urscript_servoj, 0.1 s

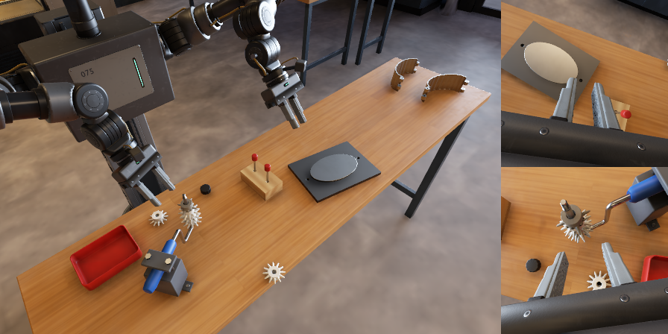R joints 119 19 -109 127 -63 -18 -5, 514 -80 137, 52 21 -83, 38 -93 0, 47. L joints 127 44 -115 116 -70 -14 -15, 601 318 206, 62 7 -78, 10 -99 0, 22. Torso joints 675. Camera 1062 -208 747, -55 42 -72, 64 77 -5
servoj([2.0691, 0.3239, -1.9093, 2.2250, -1.1027, -0.3218, -0.0822]) # right
rq_move(147) # right
servoj([2.2106, 0.7620, -2.0138, 2.0246, -1.2232, -0.2409, -0.2551]) # left
rq_move(205) # left
set_torso([0.675])

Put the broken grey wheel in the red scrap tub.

servoj([2.0997, 0.3051, -1.8655, 2.0622, -1.0954, -0.2001, -0.2046]) # right
